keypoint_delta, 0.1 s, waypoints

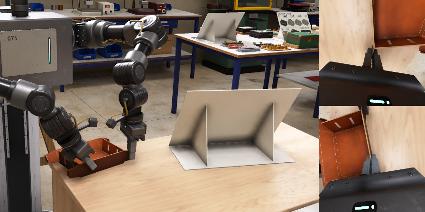R -179 632 1227, 42 82 39, 67 1 -74, 2. L -58 638 1328, 0 100 0, -42 0 91, 4. Base. Camera 1514, 2 32 95, 100 -6 0

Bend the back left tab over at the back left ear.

R499500499505501494498501500 L500500501499501494503500506 B500500500
